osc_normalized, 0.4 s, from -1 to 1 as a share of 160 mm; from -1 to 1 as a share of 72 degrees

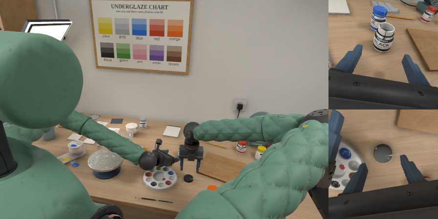R 751 -96 820, 0 0 -100, 35 -94 0, 66. L 826 25 810, 91 -25 -34, -27 -96 -1, 80. Base. Camera -60 -326 1501, 83 38 -40, 43 -90 2

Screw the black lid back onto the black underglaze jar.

[0.000, 0.000, -0.045, 0.000, 0.000, 0.000, -0.20, 0.000, 0.002, 0.000, 0.000, 0.000, 0.000, -0.46, 0.000, 0.000, 0.000]
